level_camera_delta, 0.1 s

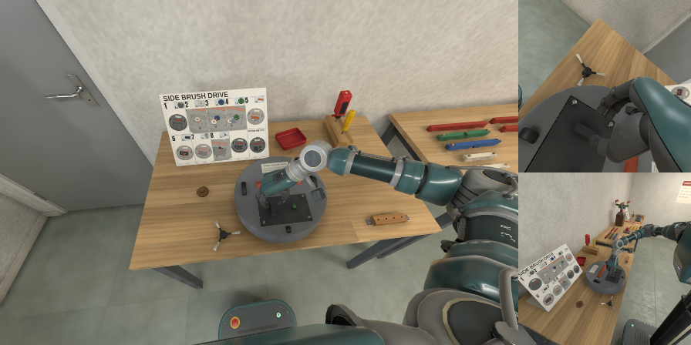R 44 580 304, 0 100 -3, -99 0 -11, 29, tips 15 25 124, 24 69 125, 6 69 125, -10 41 65, -22 39 59. Base. Camera 1492, 0 81 59, 100 0 0

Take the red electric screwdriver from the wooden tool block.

R500485500500500500499t500500500i500500500m500500500r500500501l500500499 B500500500
